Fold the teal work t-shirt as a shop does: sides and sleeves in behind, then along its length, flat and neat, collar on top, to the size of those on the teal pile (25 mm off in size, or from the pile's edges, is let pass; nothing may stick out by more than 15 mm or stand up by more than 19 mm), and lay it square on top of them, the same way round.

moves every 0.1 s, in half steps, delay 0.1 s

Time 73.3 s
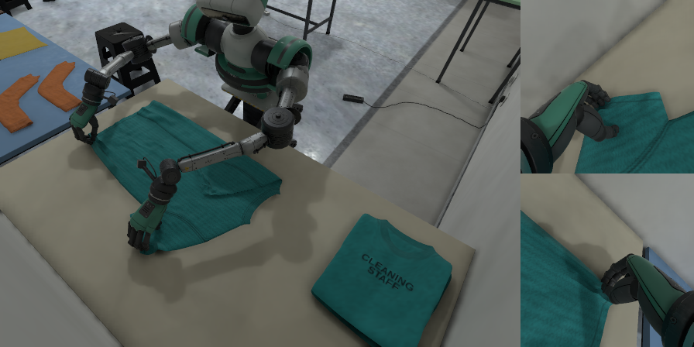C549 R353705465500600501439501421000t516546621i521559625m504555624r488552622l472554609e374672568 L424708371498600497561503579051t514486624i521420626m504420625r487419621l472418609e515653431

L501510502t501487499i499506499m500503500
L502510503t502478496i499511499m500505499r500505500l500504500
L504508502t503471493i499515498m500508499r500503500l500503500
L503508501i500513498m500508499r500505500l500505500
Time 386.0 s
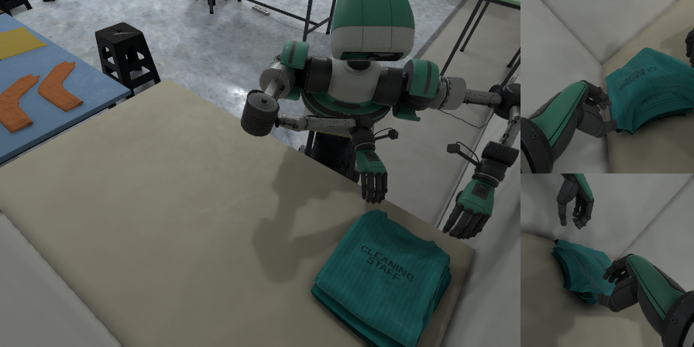C549 R589686397505586450507449414031t515524624i521569625m504570625r487570622l473572609e502640430 L631677366484595474556531577030t515476625i521431625m504431625r487430622l473428609e705644463

R494468499514520500500e517492496
R489468495513518498500e513492498
R488466489513516498500
R484466484512516499500
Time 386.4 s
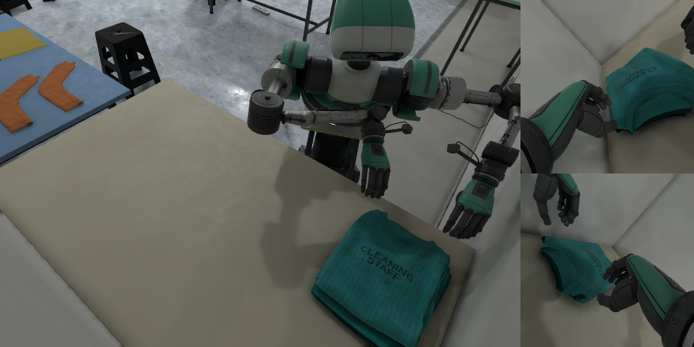C549 R588679397498591459494459409031t515524624i521569625m504570625r487570622l473572609e505638429 L631677366484595474556531577030t515476625i521431625m504431625r487430622l473428609e705644463

R481466482512516499500e501474504
R479468480511514498500e494458509
R478466478511514498500e493452512
R477468477509514499500e492454513
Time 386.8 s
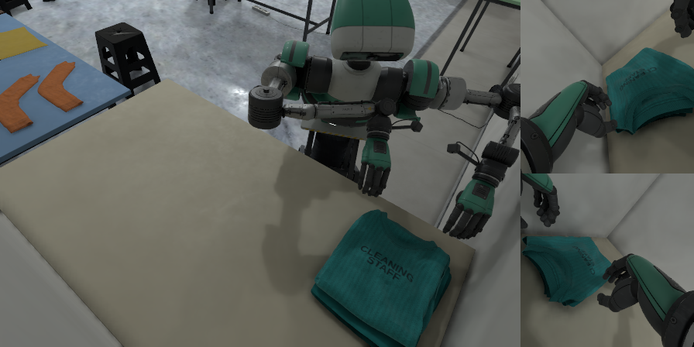C549 R584672393495595468483468407031t515524624i521569625m504570625r487570622l473572609e505633430 L631677366484595474556531577030t515476625i521431625m504431625r487430622l473428609e705644463

R477468477508512497500e493456514
R477470477508512497500e493460514
R479472480508510497500e495474511
R489480488503506498500
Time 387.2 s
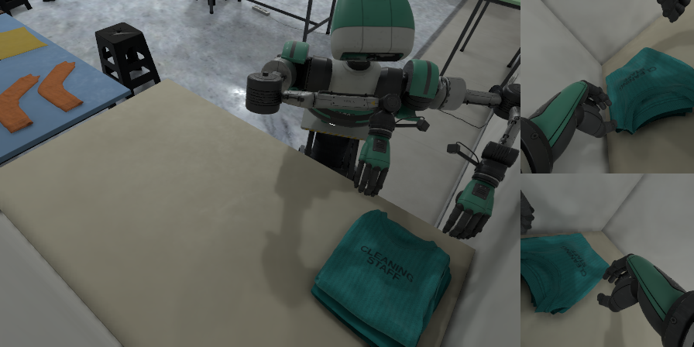C549 R579666388493597475474474407031t515524624i521569625m504570625r487570622l473572609e503624433 L631678366484595474556530577030t515476625i521431625m504431625r487430622l473428609e705645462

hold
hold
R500500500
Ri500501500
Rt515505501i500511501m500505502r500501500
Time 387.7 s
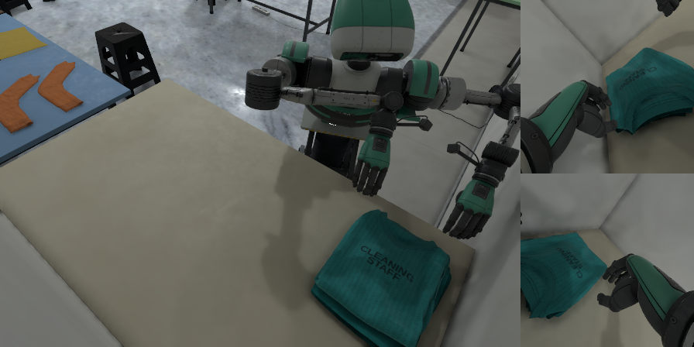C549 R578664387494597477471476407031t515524624i521569625m504570625r487570622l473572609e503623434 L631677366484595474556531577030t515476625i521431625m504431625r487430622l473428609e705645463

Rt540525492i502536497m500523504r499512502l498504500
Rt550545477i504558484m500557496r498540499l495515498
Rt536559461i505556475m500571480r496558488l491532491
Rt503560455i503535479m501552479r497554480l491540482
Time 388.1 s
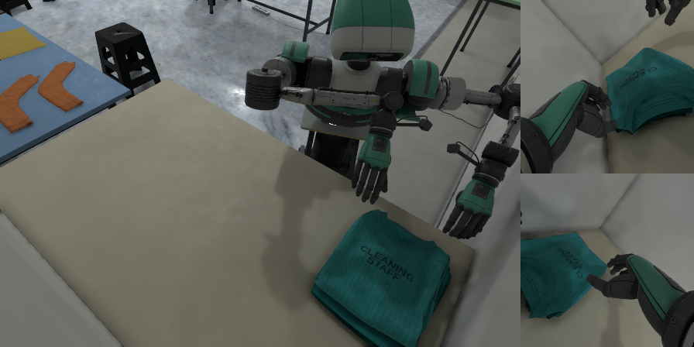C549 R578664387493597477471476407044t562554612i524615618m504610628r486596624l469581609e503623434 L631677366484595474556531577030t515476625i521431625m504431625r487430622l473428609e705645463

Rt486541469r498531482l493531482
Rt488519486i501507493m500510491r499513489
Rt493506496i501506494m500507492r499508492l498508493
Rt498501500r499507493l499505494 Li500499500
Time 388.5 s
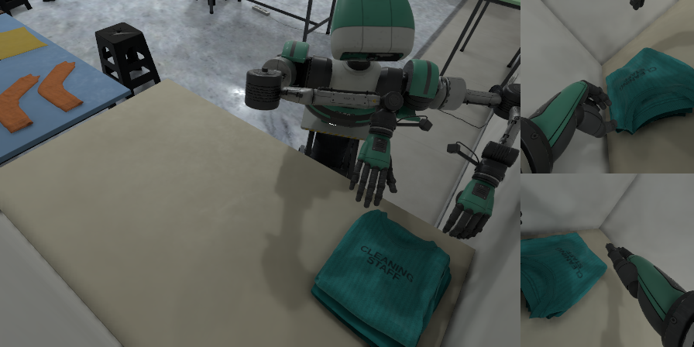C549 R578664387494597477471476407027t557603575i526640600m504650606r483639603l461618590e503623434 L631677366484595474556531577030t515476625i521431625m504431625r487430622l473428609e705645463

Rt500499501i500502498 Lt515494500i501488501m500495502r500499500
Rt501499501l500502497 Lt539476492i502466497m500477504r499488502l498496500
Rt499500500l500502497 Lt550456477i504445486m500446497r497460499l495485498
Lt537442462i505441473m500431482r496442488l490463488
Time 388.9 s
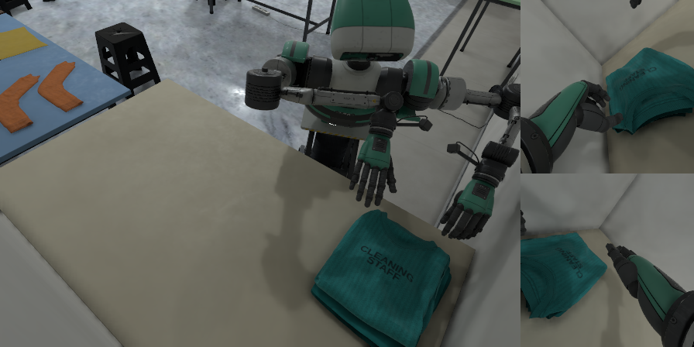C549 R578664387493597477471476407030t557603575i527643597m504653602r482645597l461621588e503623434 L631677366484595474556531577036t542464622i522409625m504416629r487423623l472426609e705645463

Lt503440455m500444476r497446480l490458480
Lt486459469m500474484l494470483
Lt487480484i501494493m501490491r500487490l498486489
Lt494494495i500497497m501494494r499493492l499493493
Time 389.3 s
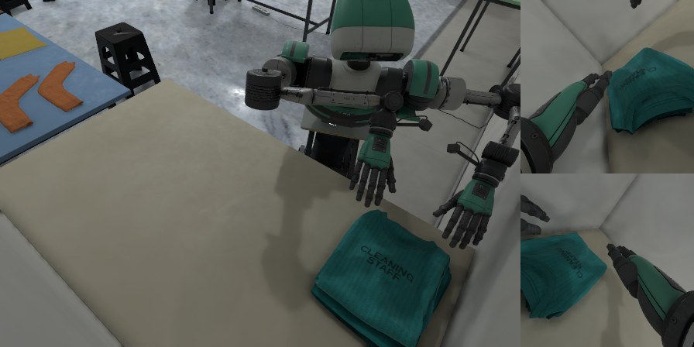C549 R578664387493597477471476407030t555604575i527643597m504653602r482645597l461621588e503623434 L631677366484595474556531577028t559399576i527359599m504353608r483362605l462383591e705645463

R500500500 Lt498499499r499494493l498495495
R506508501498502501500 L500502500t498500501
R512518504497502502500 L499506498498500501500t499500501
R516524506497502502500 L499510498r500499499l500499499
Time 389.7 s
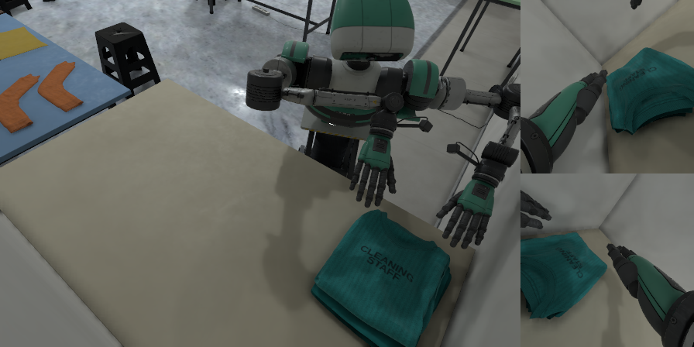C549 R578665387493597476470475408030t555604575i527643597m504653602r482645597l461621588e504623433 L631678366484595474556531577029t555396574i527356597m505347603r482356598l460377585e705645463

R519528507497502502500 L499512498498500501500l500499498
R521532505494504502500 L499514498497500502500
R522534507494504502500 L499516498497500502500
R523536509494504502500 L499518498497500502500l500499499
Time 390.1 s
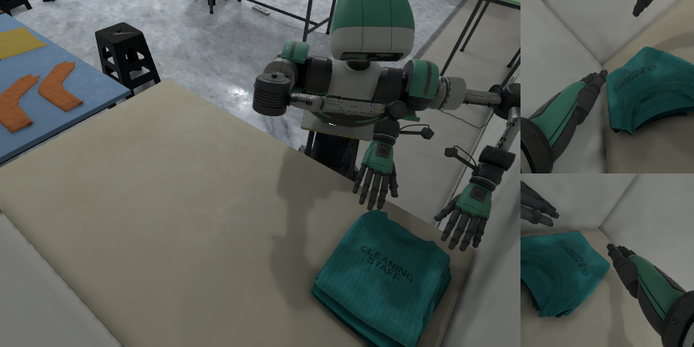C549 R582671388491596473469472409030t555604575i527643597m504653602r482645597l461621588e509625431 L631681365483594472555533577029t556396574i527356597m505347602r482355597l460378586e705645463

R523538506495504503500 L499518498
R523540506495504503500e535510491 L501520497497500502500l500499499
R524542508492504503500 L499524496l500499498
R524544508492504503500e534528489 L499526496497502502500
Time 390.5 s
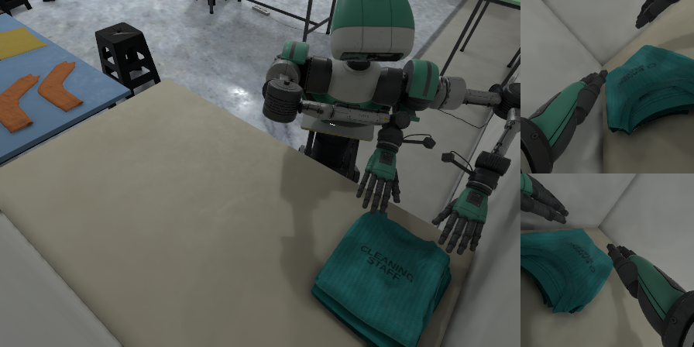C549 R587680389488594469467467412030t555604575i527643597m504653602r482645597l461621588e516628429 L631685365481594470555535576029t556396574i527356597m505347602r482355597l460377585e705645463

R523546506494504502500e533550488 L499528496495502503500
R521546505495504503500e528558488 L499530496l500499499
R519546507495504503500e528558491 L501532497498500504500
R516548506494504502500e526558495 L501532497496502505500l499498498
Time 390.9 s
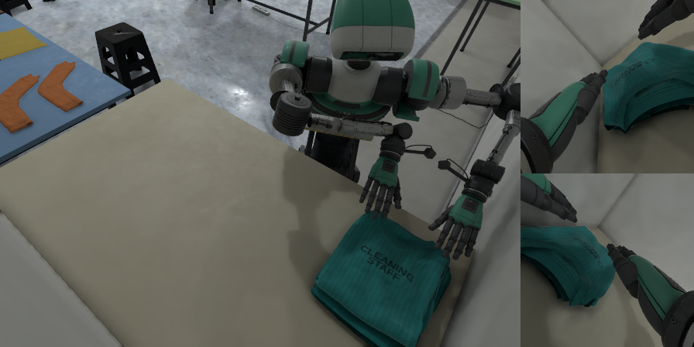C549 R592690391485593466465463414030t555604575i527643597m504653602r482645597l461621587e523637427 L631692364479592468555538575029t556396574i527356597m505347602r482355597l461378586e705645463

R513546506492504503500e523556499 L499532496495502503500l499498498
R512544507493504504500e522556500 L499538496497502502500
R511544505495504503500e521554503 L501540494496502505500
R509544503494504502500 L501542494496502505500l500501500
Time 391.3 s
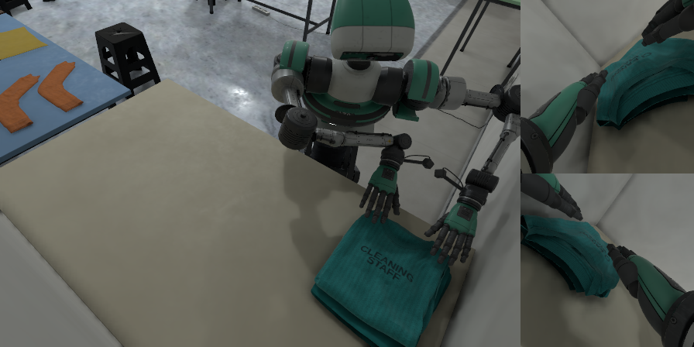C549 R595700392482591462463458417030t555604575i527643597m504653602r482645597l461621587e529649426 L631699362476591466555542573029t556396574i527356597m505347602r482355597l460376584e705646461

R508540502 L501540494496502505500l500501501
R507536503497502502500 L501538497498502504500
R502532503e508526504 L502534499
R501528502e501530504 L502526499
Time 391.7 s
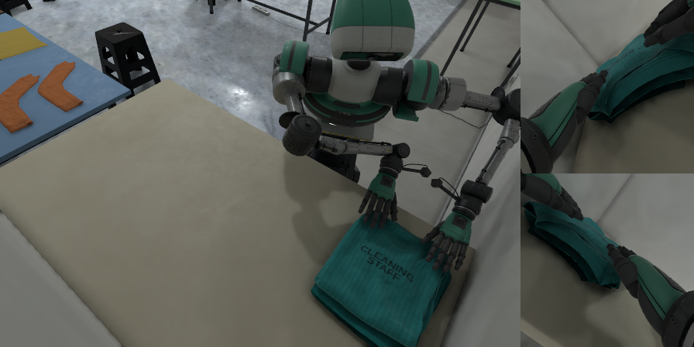C549 R596708392480589459462455420030t555604575i527643597m504653602r482645597l461622587e533656427 L631708361472589464554545571029t556396574i527356597m505347602r482355597l460377585e705647459

R499524503e498528504 L502522496
R499520503e498524504 L502520499
R498518501e498522504 L500518500
R498516501e497522507 L500516500
